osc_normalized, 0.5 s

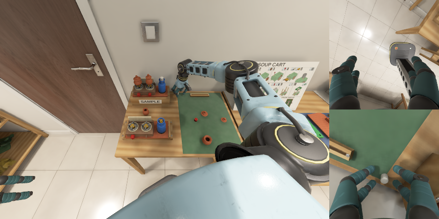R 582 -405 30, 9 0 -100, -3 100 0, 37, tips 19 -27 131, 19 26 131, -19 27 131, -19 -27 131. L 292 330 259, 0 0 -100, 0 -100 0, 112, tips 19 66 131, 19 -66 131, -19 -66 131, -19 66 131. Base. Head -28 53. Camera 119 -35 593, 53 -29 -80, -47 -88 0

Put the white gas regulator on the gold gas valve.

[-0.001, 0.000, -0.033, 0.000, 0.000, 0.000, 0.46, -0.006, 0.019, 0.000, 0.000, -0.008, 0.004, 0.000, -0.019, -0.003, 0.000, 0.012, 0.002, 0.000, 0.000, 0.000, 0.000, 0.000, 0.000, -1.00, 0.000, 0.000, 0.000, 0.000, 0.000, 0.000, 0.000, 0.000, 0.000, 0.000, 0.000, 0.000, 0.000, 0.000, 0.000, 0.000, 0.000]
